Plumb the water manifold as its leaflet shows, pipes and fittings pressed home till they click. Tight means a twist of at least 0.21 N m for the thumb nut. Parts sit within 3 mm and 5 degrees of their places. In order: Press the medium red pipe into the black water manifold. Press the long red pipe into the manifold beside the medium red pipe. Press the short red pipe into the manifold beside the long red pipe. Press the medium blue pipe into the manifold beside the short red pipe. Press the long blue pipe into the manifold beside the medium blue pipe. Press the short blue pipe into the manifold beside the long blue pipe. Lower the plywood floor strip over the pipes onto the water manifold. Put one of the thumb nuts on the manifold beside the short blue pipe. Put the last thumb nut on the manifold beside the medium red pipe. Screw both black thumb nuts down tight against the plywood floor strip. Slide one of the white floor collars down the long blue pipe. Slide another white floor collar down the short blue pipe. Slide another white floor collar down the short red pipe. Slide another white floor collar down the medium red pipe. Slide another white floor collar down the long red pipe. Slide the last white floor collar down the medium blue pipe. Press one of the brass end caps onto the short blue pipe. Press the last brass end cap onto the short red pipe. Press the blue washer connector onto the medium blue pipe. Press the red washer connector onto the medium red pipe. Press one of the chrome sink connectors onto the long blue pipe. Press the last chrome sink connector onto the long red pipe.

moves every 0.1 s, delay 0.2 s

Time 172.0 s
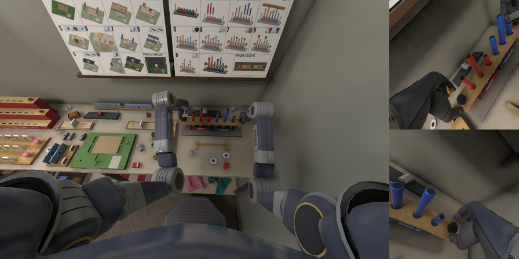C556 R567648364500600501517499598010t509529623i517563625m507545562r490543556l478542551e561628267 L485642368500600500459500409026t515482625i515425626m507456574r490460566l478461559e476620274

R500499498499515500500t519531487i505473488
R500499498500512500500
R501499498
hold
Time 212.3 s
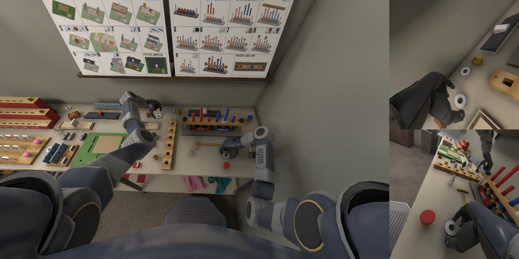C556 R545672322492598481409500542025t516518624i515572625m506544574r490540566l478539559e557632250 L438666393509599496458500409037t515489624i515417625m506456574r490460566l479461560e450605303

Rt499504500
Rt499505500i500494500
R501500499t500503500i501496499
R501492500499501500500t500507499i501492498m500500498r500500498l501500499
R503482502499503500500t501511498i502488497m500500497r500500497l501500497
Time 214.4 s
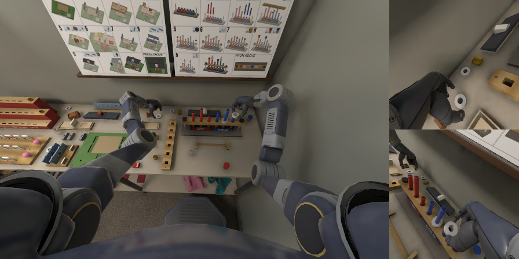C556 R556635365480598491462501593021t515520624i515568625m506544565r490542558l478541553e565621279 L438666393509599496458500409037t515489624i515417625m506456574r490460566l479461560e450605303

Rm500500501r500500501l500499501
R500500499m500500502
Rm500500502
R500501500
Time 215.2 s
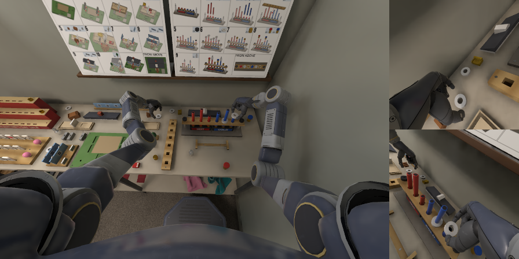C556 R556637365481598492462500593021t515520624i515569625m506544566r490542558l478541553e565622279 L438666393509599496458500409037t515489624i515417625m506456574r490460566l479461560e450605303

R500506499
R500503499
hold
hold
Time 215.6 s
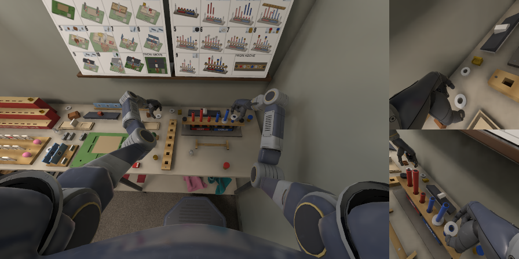C556 R556640365481598492462500593021t515520624i515569625m506544566r490542558l478541553e564622278 L438666393509599496458500409037t515489624i515417625m506456574r490460566l479461560e450605303

R500507499
R500516499
R500519499
R500517498
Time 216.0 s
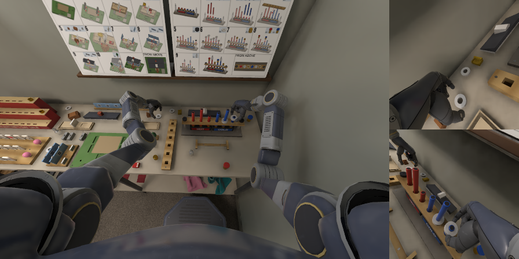C556 R556642366481598492462500593021t515520624i515569625m506544566r490542558l478541553e564622277 L438666393509599496458500409037t515489624i515417625m506456574r490460566l479461560e450605303

R500510498
hold
R500501499m500500501r500499501l501500501
Rt500506499i501493499l501500500
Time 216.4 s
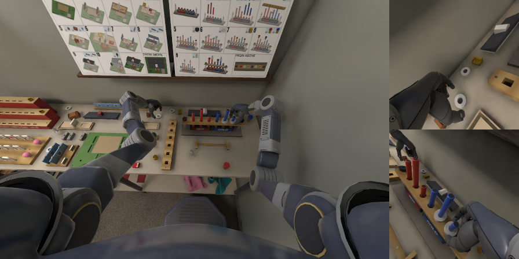C556 R556648366481598492462500593021t516520624i515569625m506544566r490542559l478540553e564624275 L438666393509599496458500409037t515489624i515417625m506456574r490460566l479461560e450605303

Rt500505499i501495499m500500499r500500499
Rt500502500i500498500m500500499r500501499l500500499
R500500499t500499500i500501500l499500500
Rt500498500i500503500
Rt500496500i500504500
hold
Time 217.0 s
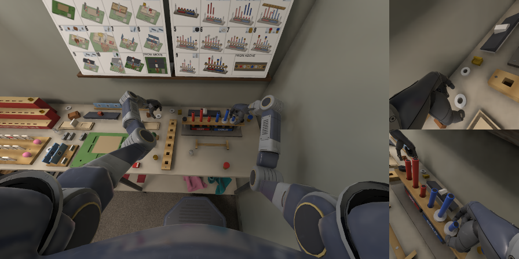C556 R556648366481598492462500593023t516520624i515570625m507544566r490542558l478540553e564624275 L438666393509599496458500409037t515489624i515417625m506456574r490460566l479461560e450605303

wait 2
Rt499497500
hold
Rt499499500i500502500m500500502r500500502l501500501
Rt500502500i500503500m500499505r500500503l501499504
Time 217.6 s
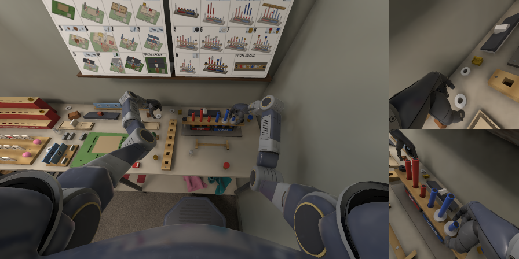C556 R556648365481598492462501593028t516516624i515573625m506544566r490542558l478540553e564624275 L438666393509599496458500409037t515489624i515417625m506456574r490460566l479461560e450605303

Rm500500506r500501503
R499498499m500500505r500500502l501499504
R500491499m500500503r500500502l500500502
R500483499t500500501m500500502l500500502 L501500499
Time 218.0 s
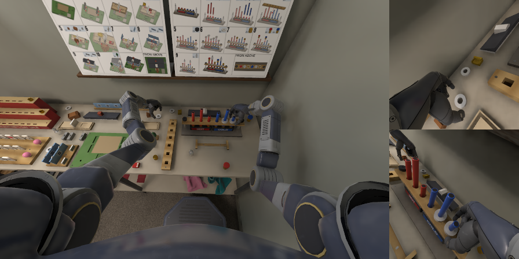C556 R556648365481598492462500593028t515517624i514576625m506544571r490543562l478539557e564624275 L438666393509599496458500409037t515489624i515417625m506456574r490460566l479461560e450605303

R500475499r500500502
R500471498500500499500r500499501
R501474491501500496500
R503480483503500493500r500499501
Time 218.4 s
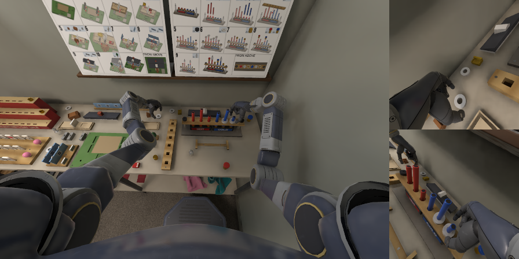C556 R556640365481598492462500593028t515517625i515576625m506544574r490542564l478539559e564622278 L438666393509599496458500409037t515489624i515417625m506456574r490460566l479461560e450605303

R506485472504500491500
R508488465504500489500
R507491470504500491500r500499501
R505494479502500494500
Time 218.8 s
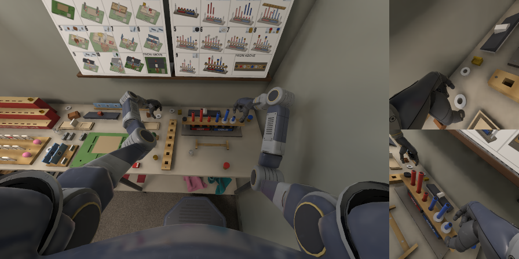C556 R558632356493600497463500593028t515517625i515576625m506544574r490541565l478539559e564626271 L438666393509599496458500409037t515489624i515417625m506456574r490460566l479461560e450605303

R502498489
R500500497500499499500
hold
R500499499
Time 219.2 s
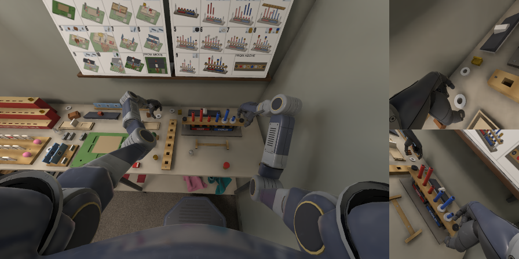C556 R560630349500600500463500593028t515517625i515576625m506544574r490540566l478539559e563627268 L438666393509599496458500409037t515489624i515417625m506456574r490460566l479461560e450605303

hold
hold
L499504498t500493500i500505500
L499510498
L499512498i500505500
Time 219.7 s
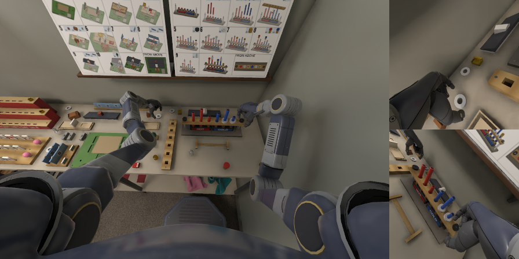C556 R560630349501600500462500593028t515517625i515576625m506544574r490540566l478539559e563627268 L438667393509599496458500409037t515489624i515417625m506456574r490460566l479461560e450605303

L499510499t500497500i500505500
L500506499t500497500i500505500
Li500505500
Lt500497500i500505500
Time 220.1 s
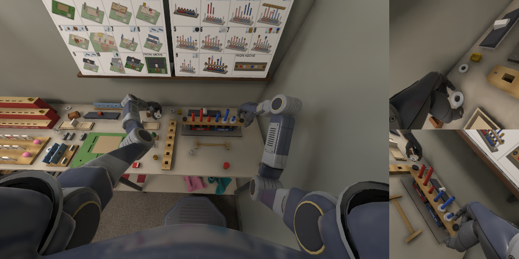C556 R560630349501600500462500593028t515517625i515576625m506544574r490540566l478539559e563627268 L438672393510599496458500409027t515482624i515424625m506456574r490460566l479461560e448605303

Lt500497500i500505500
Lt500497500i500505500
Lt499500500i500503500
Lt500497500i501504499
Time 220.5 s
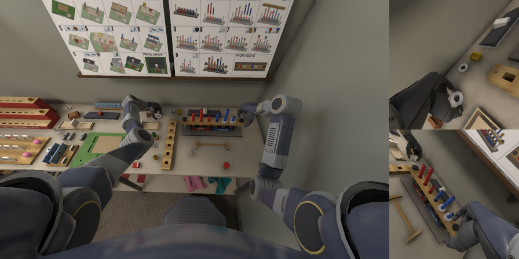C556 R560630349501600500462500593028t515517625i515576625m506544574r490540566l478539559e563627268 L438672393509599496458500409021t515479624i515429626m507456574r490460566l479461560e448605303

Lt500492499i501508498m500500497r500499498l500500498
Lt501488498i501511497r500500497
Lm500500497r500500497l501500497
L501494498t501488498i501511498m500500497r500500497
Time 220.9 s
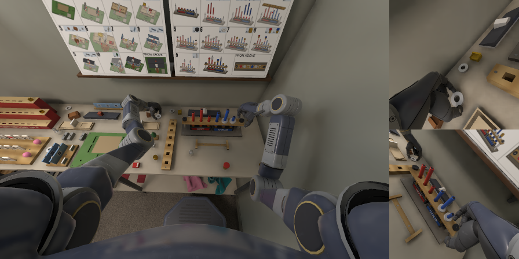C556 R560630349501600500462500593028t515517625i515576625m506544574r490540566l478539559e563627268 L438672393509599496458500409020t515479624i515431625m507456572r490459564l479460558e448605303

L501484498m500500497r500500497l501499498
L507472494m500500497r500500497l500500498
L516463486500501499500m500500497r500500497l500500498e525508491
L524462480500502499500e529510487
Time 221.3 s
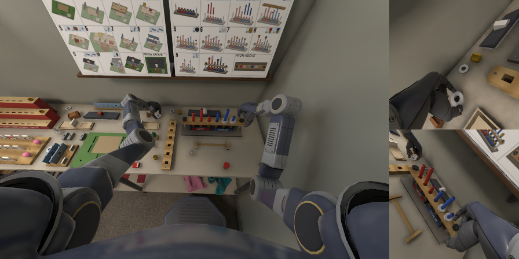C556 R560630349501600500462500593028t515517625i515576625m506544574r490540566l478539559e563627268 L438667393509599496459500409019t515478624i515432625m507456569r490460561l479460555e452606302

L530464476m500500497r500499498l500499498
L533468474499502500500
L535470474499502500500
L536472474499502500500m500499498r499499498l500499498
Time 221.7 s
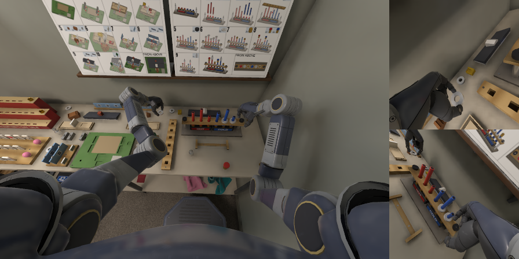C556 R560630349501600500462500593028t515517625i515576625m506544574r490540566l478539559e563627268 L449651384510599496457501410019t515478624i515432626m507456565r491459558l479460553e464612294

L537474474
L539475475499502499500
L540476475499502499500r500498499e518502485
L540476476500502500500e518501485
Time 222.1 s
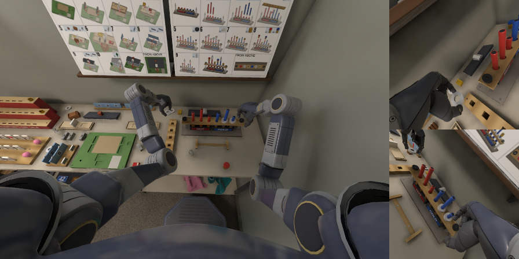C556 R560630349501600500462500593028t515517625i515576625m506544574r490540566l478539559e563627268 L465639373509599496455500411019t515478624i515432625m507455563r490458556l478458551e472616285

L541477477500502500500e516500487
L542478478499502499500
L543479480499502499500
L544480483500502500500
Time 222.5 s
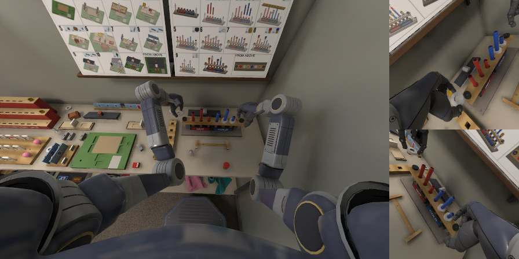C556 R560630349501600500462500593028t515517625i515576625m506544574r490540566l478539559e563627268 L481630364509600496452501412019t515478624i515432625m507455563r490457555l478458551e478617280

L546481486500502500500
L546485492
L545491501499502500500e518487501
L539502511
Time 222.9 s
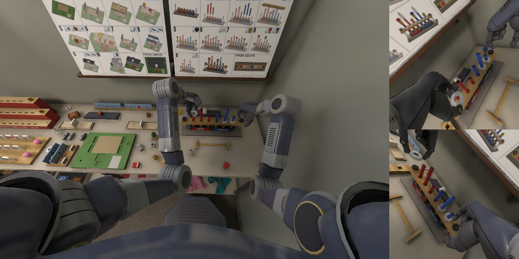C556 R560630350501600500462500593028t515517625i515576625m506544574r490540566l478539559e563627268 L504620356509599495450501414019t515478624i515432625m507455563r490457555l478458551e486615276

L528514520500501499500
L516525521501501499500
L506532518
L500531511501501500500
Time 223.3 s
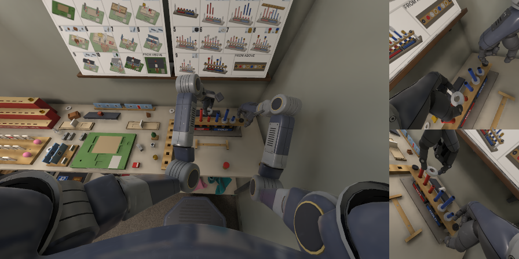C556 R560630350500600500462500593028t515517625i515576625m506544574r490540566l478539559e562627268 L519623362509599494448499415019t515478624i515432626m507455563r490457555l478458551e489610278

L498521504
L498511500
hold
hold
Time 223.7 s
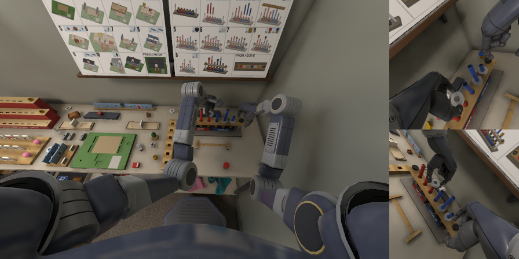C556 R560630349501600500462500593028t515517625i515576625m506544574r490540566l478539559e563627268 L521635366509599494447500415019t515478624i515432626m507455563r490457555l478458551e487612278

hold
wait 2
L497500500
hold
hold
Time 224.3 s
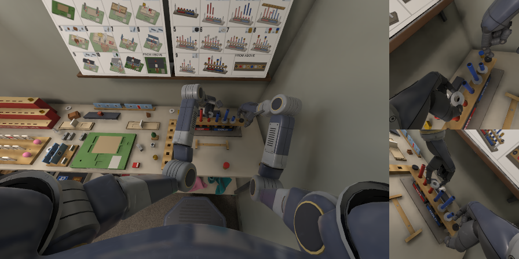C556 R560630349500600500462500593028t515517625i515576625m506544574r490540566l478539559e563627268 L521635366509599495447500415019t515478624i515432626m507455563r490457555l478458551e487613278

hold
L499501499
L499503499
L499506499
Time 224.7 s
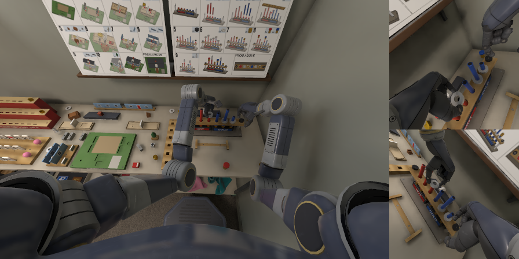C556 R560630349500600500462500593028t515517625i515576625m506544574r490540566l478539559e563627268 L520636367509599495447500415019t515478624i515432626m507455563r490457555l478458551e487613278

L500507499499500499500
L499507499
L499506499
hold
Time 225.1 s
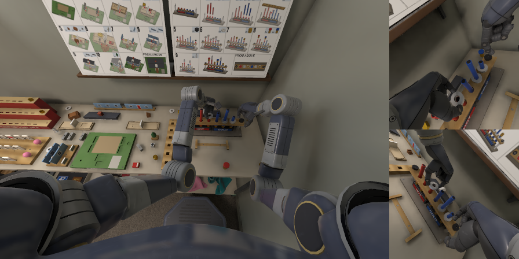C556 R560630349500600500462500593028t515517625i515576625m506544574r490540566l478539559e563627268 L520639367510599494447500415019t515478624i515432626m507455563r490457555l478458551e486613277

Lt500489497
hold
L499500499
L499501499
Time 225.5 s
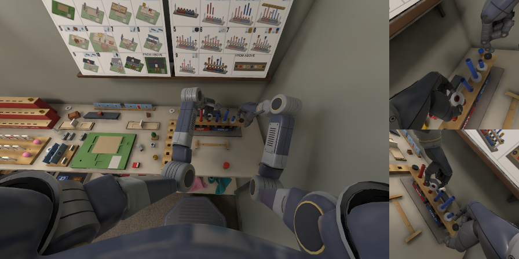C556 R560630349500600500462500593028t515517625i515576625m506544574r490540566l478539559e563627268 L520640367510599494447500415019t515478624i515431626m507455563r490457555l478458551e486614277

L499508499
L499515499
L499518499
L499516499
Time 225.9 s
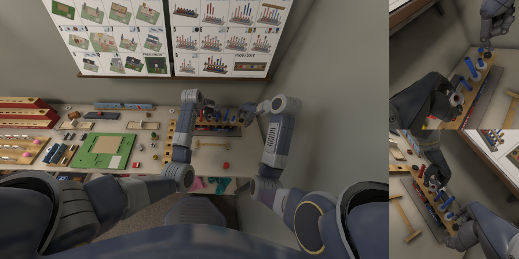C556 R560630349500600500462500593028t515517625i515576625m506544574r490540566l478539559e563627268 L520644367510599494447500415019t515478624i515431626m507455563r490457555l478458551e485615276

L499510499501500500500
hold
hold
hold
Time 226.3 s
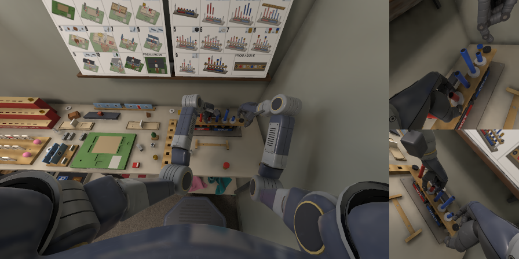C556 R560630349500600500462500593028t515517625i515576625m506544574r490540566l478539559e563627268 L520648367510599494447500415019t515478624i515432625m507455563r490457555l478458551e484616275

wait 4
Lt500494499i501506499
Lt500501500i500501500
Lt500501500i500498500
Lt500502500i500497500
Lt500503500i500496500
Lt500505500i500492500m500501503r500501502l500501501
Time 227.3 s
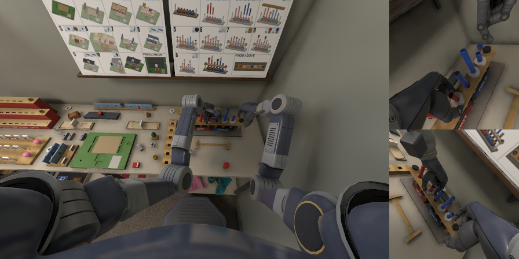C556 R560630350500600500462500593028t515517625i515576625m506544574r490540566l478539559e563627268 L520648367510599494447500415022t515480624i515430625m507455563r490457555l478458551e484616275

Lt500503500i500492500m500501507r500502506l501503503
Lt500500501m500502507r500501504l501502505
Li500499500m500500506r500503504
Li500501500m499500505r500501505l500500502
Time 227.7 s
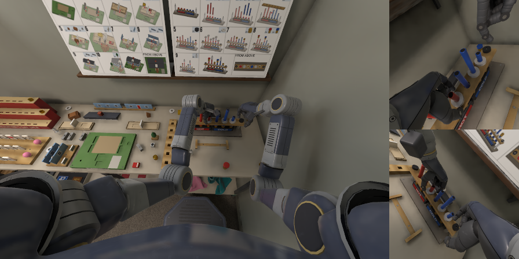C556 R560630350500600500462500593028t515517625i515576625m506544574r490540566l478539559e563627268 L520648367510599494447500415029t515484624i515423625m507456568r490458559l479461553e484616275

Lt500499500i500502500l500500502
Lr500499503
Lm500499501r500500502l500500502
L499494499t500507500i500493500m500499501
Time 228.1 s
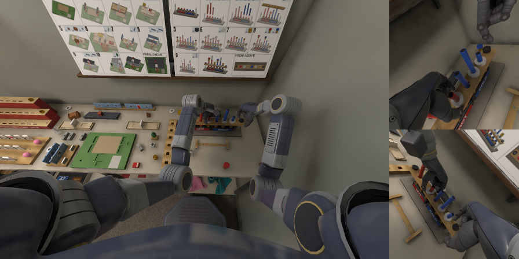C556 R560630350500600500462500593028t515517625i515576625m506544574r490540566l478539559e563627268 L520648367510599494447500415028t515483625i515423625m506457573r490460564l479461557e484616276

L499483499t500508500l500500502e507494503
L499468499500498499500t500506500i500495500
L497455498500496499500
L488452497500492498500
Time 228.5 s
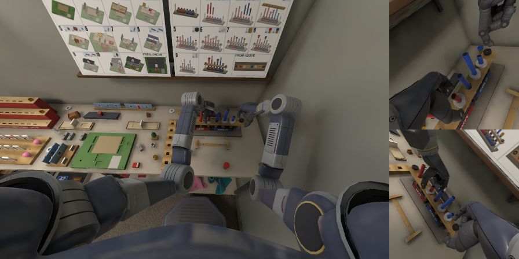C556 R560630349500600500462500593028t515517625i515576625m506544574r490540566l478539559e563627268 L520641366510599494448500415038t515490625i515417626m506456574r490460566l478461559e486614276

L477458497500488497500
L465471500500486496500
L455488504499485496500
L451504510499484496500e492504502
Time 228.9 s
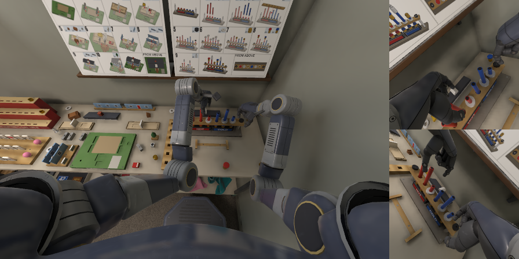C556 R560630349500600500462500593028t515517625i515576625m506544574r490540566l478539559e563627268 L514624366514599496460502408038t515490625i515417626m506456574r490460566l478461559e488612278

L452515515500484495500e491505502
L455523519500484495500
L459527521500483496500
L463530523500483496500
